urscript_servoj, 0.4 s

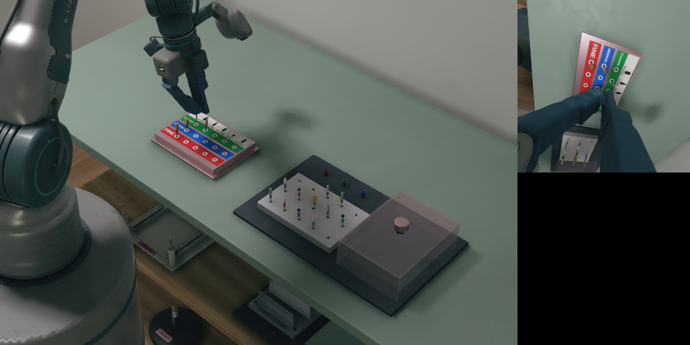R joints -17 34 116 -22 29 131, 520 100 93, 10 -16 -98, 99 -7 11, 4. Torso joints 202. Camera -487 -834 1081, 60 47 -64, 62 -78 1
servoj([-0.2938, 0.5966, 2.0180, -0.3877, 0.5107, 2.2784])
rq_move(244)
set_torso([0.202])

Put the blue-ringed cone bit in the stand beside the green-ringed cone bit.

servoj([-0.2974, 0.6031, 2.0155, -0.3851, 0.5032, 2.2808])
rq_move(255)
